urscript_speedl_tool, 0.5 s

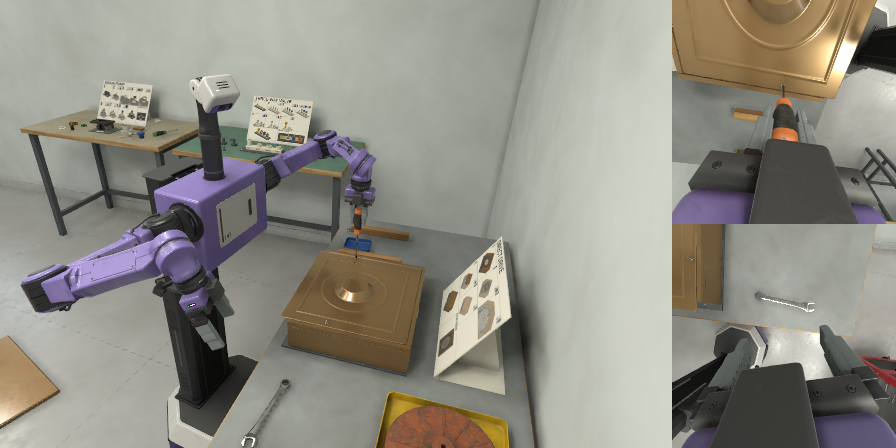R -234 666 740, 38 93 1, 1 0 -100, 94. L 100 691 1318, -1 100 -2, -96 0 29, 30. Base. Camera 941, 2 47 88, 100 -3 0

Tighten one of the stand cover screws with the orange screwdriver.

speedl(in_tool([0.000, 0.000, 0.000, 0.00, 0.00, 0.00]), a=5) # right
rq_move(0) # right
speedl(in_tool([-0.001, -0.001, 0.001, -0.04, -0.04, 2.05]), a=5) # left
rq_move(255) # left
set_base([0.000, 0.000, 0.000])
